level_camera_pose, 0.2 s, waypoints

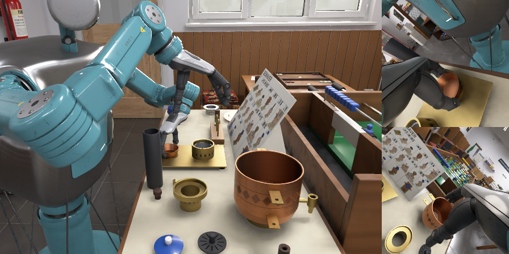R 20 228 664, 9 100 2, 97 -9 23, 96, tips 15 -12 123, 23 105 124, 6 106 125. L -85 494 942, -1 100 -4, 53 4 85, 60, tips 16 -10 124, 23 -85 125, 6 -85 125. Base. Camera 529, 0 40 92, 100 1 0
R505557416509600502597491523096t500500500i500500500m500500500 L479624486499600496553504585060t500500500i500500500m500500500 B500500500

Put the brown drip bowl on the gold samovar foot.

R500562412509600502597490523080t500511501i501485501m500488500 L479623486499600496553504585059
